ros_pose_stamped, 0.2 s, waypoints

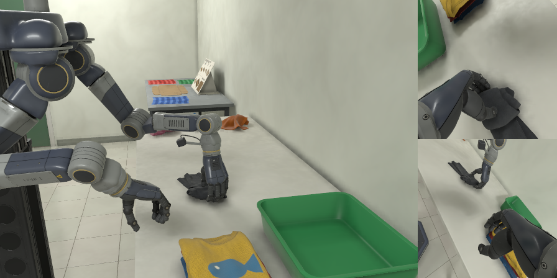R 280 -283 917, 8 5 -100, 85 53 9, 41, tips 15 19 124, 21 75 125, 4 75 125, -12 76 122, -27 78 110. L 484 24 829, -10 44 -89, -19 87 45, 50, tips 15 -15 125, 21 -79 125, 4 -79 126, -12 -80 122, -27 -83 110. Base. Camera 300 -1071 1377, 17 94 -31, 98 -18 -1
right_pose: {position: {x: 0.2799, y: -0.2826, z: 0.9173}, orientation: {x: 0.485, y: 0.873, z: 0.041, w: 0.022}}
right_gripper: {position: 0.0412}
right_thumb: {thumb_x: 0.0150, thumb_y: 0.0189, thumb_z: 0.1244}
right_index: {index_x: 0.0210, index_y: 0.0753, index_z: 0.1252}
right_middle: {middle_x: 0.0044, middle_y: 0.0750, middle_z: 0.1249}
right_ring: {ring_x: -0.0125, ring_y: 0.0756, ring_z: 0.1219}
right_little: {little_x: -0.0273, little_y: 0.0775, little_z: 0.1096}
left_pose: {position: {x: 0.4842, y: 0.0244, z: 0.8291}, orientation: {x: 0.106, y: -0.967, z: -0.232, w: 0.026}}
left_gripper: {position: 0.0497}
left_thumb: {thumb_x: 0.0151, thumb_y: -0.0146, thumb_z: 0.1245}
left_index: {index_x: 0.0210, index_y: -0.0791, index_z: 0.1251}
left_middle: {middle_x: 0.0041, middle_y: -0.0795, middle_z: 0.1255}
left_ring: {ring_x: -0.0122, ring_y: -0.0797, ring_z: 0.1217}
left_little: {little_x: -0.0273, little_y: -0.0826, little_z: 0.1097}
base: {forward: 0.0000, left: 0.0000, turn_left: 0.000}

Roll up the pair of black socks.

right_pose: {position: {x: 0.2799, y: -0.2825, z: 0.9173}, orientation: {x: 0.485, y: 0.873, z: 0.041, w: 0.022}}
right_gripper: {position: 0.0418}
right_thumb: {thumb_x: 0.0151, thumb_y: 0.0189, thumb_z: 0.1243}
right_middle: {middle_x: 0.0044, middle_y: 0.0751, middle_z: 0.1249}
right_ring: {ring_x: -0.0125, ring_y: 0.0755, ring_z: 0.1219}
right_little: {little_x: -0.0272, little_y: 0.0774, little_z: 0.1096}
left_pose: {position: {x: 0.4836, y: 0.0274, z: 0.8275}, orientation: {x: 0.106, y: -0.967, z: -0.232, w: 0.026}}
left_gripper: {position: 0.0415}
left_thumb: {thumb_x: 0.0151, thumb_y: -0.0186, thumb_z: 0.1245}
left_index: {index_x: 0.0210, index_y: -0.0741, index_z: 0.1251}
left_middle: {middle_x: 0.0041, middle_y: -0.0745, middle_z: 0.1255}
left_ring: {ring_x: -0.0122, ring_y: -0.0747, ring_z: 0.1217}
left_little: {little_x: -0.0272, little_y: -0.0800, little_z: 0.1087}
base: {forward: -0.0001, left: 0.0000, turn_left: 0.000}
